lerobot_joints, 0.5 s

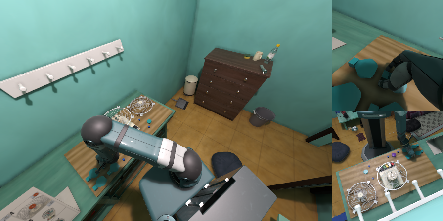R joints -44 59 111 -33 34, 430 406 811, -11 36 -92, 95 30 0, 23, tips 15 20 124, 15 73 126, 6 44 75. Torso joints 718. Base. Camera 5 132 1666, 54 -35 -77, -54 -84 0
{"j1.pos": -44.4, "j2.pos": 59.5, "j3.pos": 111.4, "j4.pos": -33.4, "j5.pos": 34.3, "grip.pos": 24, "thumb_x.pos": 15.5, "thumb_y.pos": 20.5, "thumb_z.pos": 124.4, "index_x.pos": 15.2, "index_y.pos": 73.4, "index_z.pos": 125.6, "middle_x.pos": 6.2, "middle_y.pos": 43.8, "middle_z.pos": 74.6, "t1.pos": 718.4, "forward.pos": 0.0, "left.pos": 0.0, "turn_left.pos": 0.0}

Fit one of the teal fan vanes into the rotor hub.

{"j1.pos": -44.4, "j2.pos": 59.6, "j3.pos": 111.2, "j4.pos": -33.3, "j5.pos": 34.3, "grip.pos": 16, "thumb_x.pos": 15.5, "thumb_y.pos": 25.5, "thumb_z.pos": 124.4, "index_x.pos": 15.2, "index_y.pos": 67.4, "index_z.pos": 125.6, "middle_x.pos": 6.1, "middle_y.pos": 43.9, "middle_z.pos": 74.8, "t1.pos": 718.4, "forward.pos": 0.0, "left.pos": 0.0, "turn_left.pos": 0.0}
